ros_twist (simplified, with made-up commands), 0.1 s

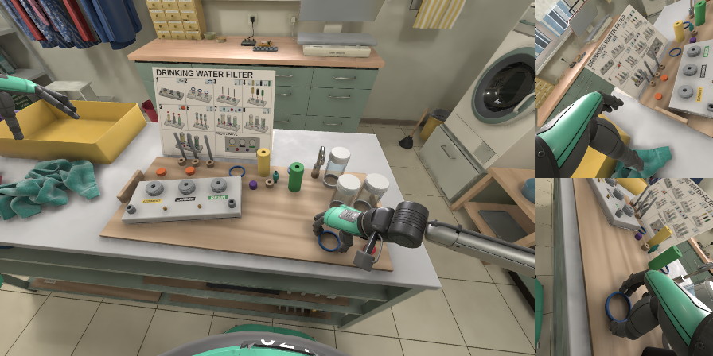R 369 -121 876, 0 0 -100, 64 77 1, 53, tips 15 10 124, 24 79 125, 6 79 125, -10 40 64, -21 39 58. L 470 610 1112, 0 1 -100, -86 51 0, 96, tips 15 12 123, 21 -106 124, 4 -106 125, -13 -107 122, -28 -104 102. Base. Head 7 45. Camera 99 10 1392, 67 9 -74, 12 -99 -1

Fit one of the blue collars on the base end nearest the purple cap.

right_twist: {linear: {x: -0.003, y: 0.004, z: 0.045}, angular: {x: 0.00, y: 0.00, z: 0.00}}
right_gripper: {position: 0.038}
right_thumb: {thumb_x: 0.000, thumb_y: 0.000, thumb_z: 0.000}
right_index: {index_x: 0.000, index_y: 0.000, index_z: 0.000}
right_middle: {middle_x: 0.000, middle_y: 0.000, middle_z: 0.000}
right_ring: {ring_x: 0.001, ring_y: 0.000, ring_z: -0.017}
right_little: {little_x: 0.003, little_y: 0.000, little_z: -0.012}
left_twist: {linear: {x: 0.000, y: 0.000, z: 0.000}, angular: {x: 0.00, y: 0.00, z: 0.00}}
left_gripper: {position: 0.096}
left_thumb: {thumb_x: 0.000, thumb_y: 0.000, thumb_z: 0.000}
left_index: {index_x: 0.000, index_y: 0.000, index_z: 0.000}
left_middle: {middle_x: 0.000, middle_y: 0.000, middle_z: 0.000}
left_ring: {ring_x: 0.000, ring_y: 0.000, ring_z: 0.000}
left_little: {little_x: 0.000, little_y: 0.000, little_z: 0.000}
cmd_vel: {linear: {x: 0.000, y: 0.000}, angular: {z: 0.00}}
head: {pan: 0.00, tilt: 0.00}
